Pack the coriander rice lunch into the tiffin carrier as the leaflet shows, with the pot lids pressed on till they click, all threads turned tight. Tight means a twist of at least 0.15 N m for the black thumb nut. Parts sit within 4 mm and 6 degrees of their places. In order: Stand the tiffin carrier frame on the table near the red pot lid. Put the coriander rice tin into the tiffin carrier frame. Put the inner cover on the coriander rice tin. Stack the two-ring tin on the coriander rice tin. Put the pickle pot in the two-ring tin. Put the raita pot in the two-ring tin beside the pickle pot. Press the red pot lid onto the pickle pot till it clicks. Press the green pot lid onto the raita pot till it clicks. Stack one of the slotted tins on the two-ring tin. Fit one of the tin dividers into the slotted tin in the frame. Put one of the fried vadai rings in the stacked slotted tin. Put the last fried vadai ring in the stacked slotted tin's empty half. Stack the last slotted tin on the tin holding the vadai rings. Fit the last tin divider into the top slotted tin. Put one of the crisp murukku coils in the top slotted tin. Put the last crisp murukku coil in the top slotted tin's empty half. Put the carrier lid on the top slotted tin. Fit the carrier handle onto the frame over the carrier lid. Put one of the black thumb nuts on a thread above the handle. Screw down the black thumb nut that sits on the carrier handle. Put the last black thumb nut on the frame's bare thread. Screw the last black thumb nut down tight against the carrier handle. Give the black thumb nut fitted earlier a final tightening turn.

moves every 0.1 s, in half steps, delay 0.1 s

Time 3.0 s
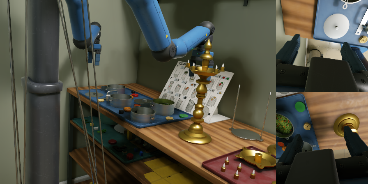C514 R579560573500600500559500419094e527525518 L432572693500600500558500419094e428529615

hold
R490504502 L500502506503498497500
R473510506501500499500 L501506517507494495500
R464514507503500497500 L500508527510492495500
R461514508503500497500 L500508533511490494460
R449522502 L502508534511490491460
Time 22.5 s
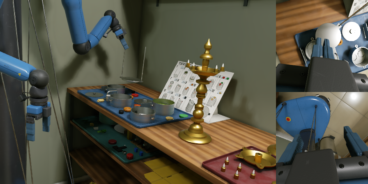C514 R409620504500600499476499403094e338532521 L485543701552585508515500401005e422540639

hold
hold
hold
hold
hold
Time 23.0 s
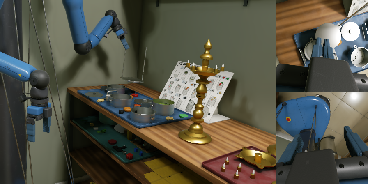C514 R409621504500600500476500403094e338532521 L485543701552585508515500401005e423540640

hold
L514500501498506499500
L527504510498512499500
L534504515500514497500
L535506516500514497500
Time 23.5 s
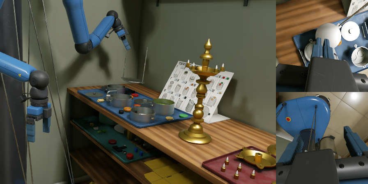C514 R410621503500600500476500403094e338532521 L490544702551586505509500400005e425538643

L541508515498516499500
L548508515498518499500
L553510516498520499500
L553510516498522499500
L551510518498520499500
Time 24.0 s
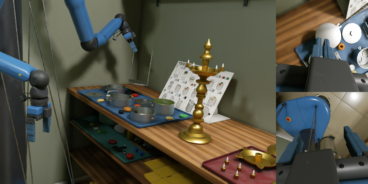C514 R410621503500600500476500403094e338532521 L503549707551586496492500400005e433533651

L550512519498520496500
L549514518498520496500
L549516518498520499500
L547518517498520499500
L545520516498518496500
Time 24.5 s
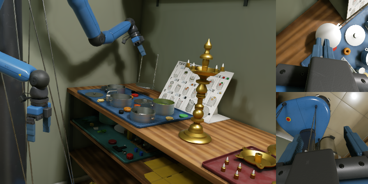C514 R410621503500600500476500403094e338532521 L517554712549586486472500404005e443524660

L538520513498514496500
L527518510497512498500
L518516506497510498500
L514514505497506498500
L506508502498504499500
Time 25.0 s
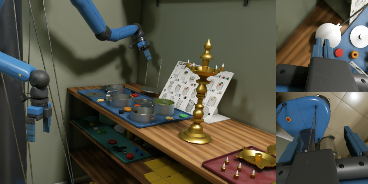C514 R410621503500600500476500403094e338532521 L526561715549585480461500408005e448518665

hold
hold
hold
hold
L498494499496500499500
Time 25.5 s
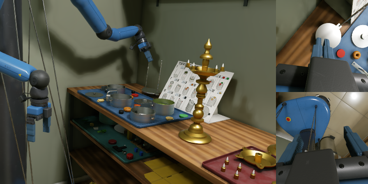C514 R410621503500600500476500403094e338532521 L527562716548585479460501409005e449517665

L498496499496498499500
L500500500497494498500
L499502502498492496500
L499502502496492495500
L497502500495492496500
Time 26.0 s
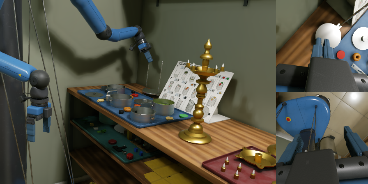C514 R410621503500600500476500403094e338532521 L527564716550584481464500407005e448518665

L498502499495492496500
L499504502498492496500
L499508502498492496500
L498514499497494498500
L498514499
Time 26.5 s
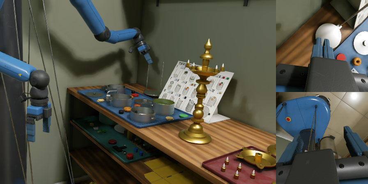C514 R410621503500600500476500403094e338532521 L527567717553583484471500404005e446520663

L498514499
L498512499
L498508499
hold
L498500496
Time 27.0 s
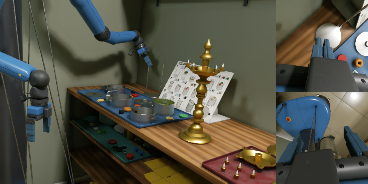C514 R409621503500600500476500403094e338532521 L527571717554583484471500404005e446520663

hold
hold
L502502497502500501517
hold
L500504497
